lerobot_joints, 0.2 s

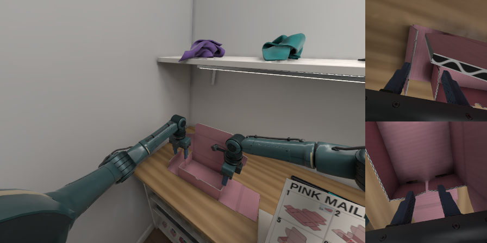R joints 90 12 -116 74 99 -66 -15, 508 -48 79, 0 0 -100, 97 -26 0, 43. L joints 55 18 -41 60 46 -99 8, 578 200 85, -2 -6 -100, -26 -96 6, 59. Torso joints 500. Base. Head 19 31. Camera 111 29 592, 82 28 -51, 32 -95 0
{"right_j1.pos": 90.3, "right_j2.pos": 12.0, "right_j3.pos": -115.8, "right_j4.pos": 73.6, "right_j5.pos": 98.5, "right_j6.pos": -65.5, "right_j7.pos": -15.2, "right_grip.pos": 39, "left_j1.pos": 55.0, "left_j2.pos": 18.2, "left_j3.pos": -40.6, "left_j4.pos": 60.0, "left_j5.pos": 46.2, "left_j6.pos": -99.2, "left_j7.pos": 7.9, "left_grip.pos": 54, "t1.pos": 499.7, "forward.pos": 0.0, "left.pos": 0.0, "turn_left.pos": 0.0, "pan.pos": 18.9, "tilt.pos": 30.7}

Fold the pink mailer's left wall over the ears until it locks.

{"right_j1.pos": 89.1, "right_j2.pos": 11.6, "right_j3.pos": -116.2, "right_j4.pos": 72.4, "right_j5.pos": 98.3, "right_j6.pos": -65.0, "right_j7.pos": -15.8, "right_grip.pos": 37, "left_j1.pos": 53.5, "left_j2.pos": 15.9, "left_j3.pos": -41.2, "left_j4.pos": 59.4, "left_j5.pos": 45.4, "left_j6.pos": -97.4, "left_j7.pos": 9.3, "left_grip.pos": 54, "t1.pos": 498.6, "forward.pos": 0.1, "left.pos": 0.0, "turn_left.pos": 0.0, "pan.pos": 18.9, "tilt.pos": 30.7}
